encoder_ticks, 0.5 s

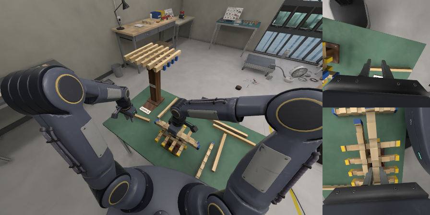R joints -23 33 18 111 -32 55 -5, 354 -7 198, 0 0 -100, -92 40 0, 17. L joints -23 20 -37 112 -11 48 -20, 398 292 192, 0 0 -100, 26 97 0, 30. Torso joints 541. Base. Camera 48 16 771, 64 13 -76, 20 -98 0
1791,2427,2255,3313,1686,2672,1993,17,1790,2274,1627,3324,1927,2592,1817,30,541,0,0,2048

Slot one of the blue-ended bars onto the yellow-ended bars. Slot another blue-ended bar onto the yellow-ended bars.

1771,2467,2242,3326,1665,2626,2032,0,1788,2274,1626,3325,1927,2591,1819,30,541,0,0,2048
